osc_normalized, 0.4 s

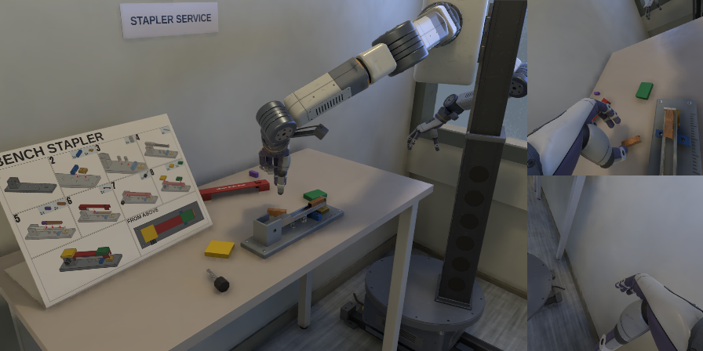R 101 -380 710, 0 0 -100, 97 26 0, 96, tips 15 -12 123, 21 106 124, 4 106 125, -13 107 122, -28 104 102. L 358 648 889, 1 -1 -100, -41 91 -1, 39, tips 15 -19 124, 24 -74 126, 6 -74 125, -10 -40 66, -21 -39 60. Base. Camera -40 1607 1339, 39 -84 -38, -91 -42 0

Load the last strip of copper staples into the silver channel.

[0.000, 0.000, 0.000, 0.000, 0.000, 0.000, -1.00, 0.000, 0.000, 0.000, 0.000, 0.000, 0.000, 0.000, 0.000, 0.000, 0.000, 0.000, 0.000, 0.000, 0.000, 0.000, 0.036, 0.009, -0.137, 0.011, 0.004, -0.205, 0.17, 0.000, 0.000, 0.000, 0.000, 0.000, 0.000, 0.000, 0.000, 0.000, 0.000, 0.000, 0.000, 0.000, 0.000, 0.000, 0.000, 0.000, 0.000]
